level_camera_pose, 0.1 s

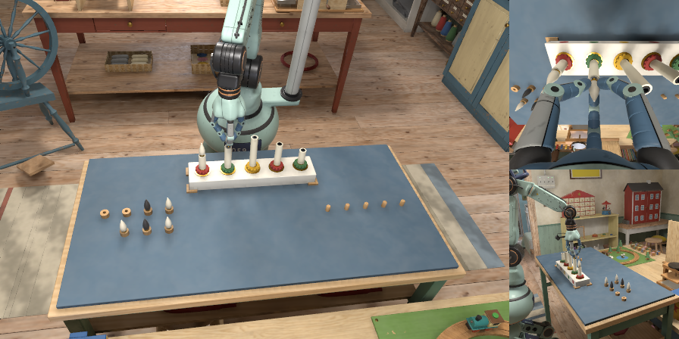R -30 735 898, 0 100 -3, 93 -1 -37, 13, tips 0 -14 146, 12 7 146, -13 8 146. Base. Camera 913, 4 69 72, 100 -6 0
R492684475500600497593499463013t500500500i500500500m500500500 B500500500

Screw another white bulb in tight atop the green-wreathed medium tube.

R492685475500600497593499463000t500508496i489494494m511494494
